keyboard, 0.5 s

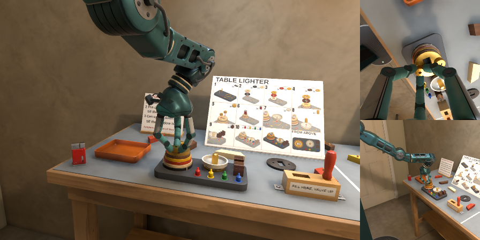R -2 213 575, 6 100 5, 91 -7 40, 17, tips 0 -17 151, 14 8 152, -15 8 152. Base. Camera 300, 1 24 97, 100 -4 0

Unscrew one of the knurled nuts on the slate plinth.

> q61 l1 x14
